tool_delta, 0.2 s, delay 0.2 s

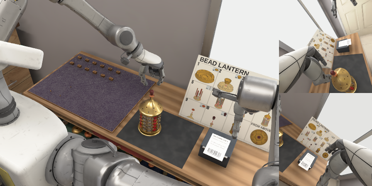R 318 618 567, 0 100 0, 50 1 86, 104, tips 9 -10 133, 25 112 135, 6 113 135, -11 113 131. L 61 675 818, 3 100 1, -100 3 -8, 20, tips 14 -25 134, 16 -76 136, 7 -47 80, -11 -44 71. Base. Camera 939, 1 67 75, 100 -2 0

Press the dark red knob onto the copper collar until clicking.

R501499499t500500500i500500500m500500500r500500500 L467568470499500500510t499506500i500494500m500500499r500500500 B500500500
